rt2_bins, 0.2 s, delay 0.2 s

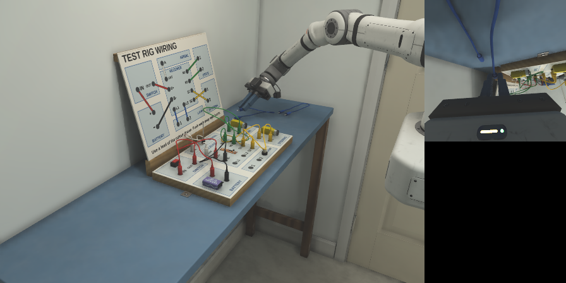R 721 -260 881, 32 73 -61, -92 40 0, 11. Base. Camera 138 908 1346, 48 -77 -43, -85 -53 0

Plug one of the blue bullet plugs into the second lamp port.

0 128 128 128 128 128 128 254 128 128 128
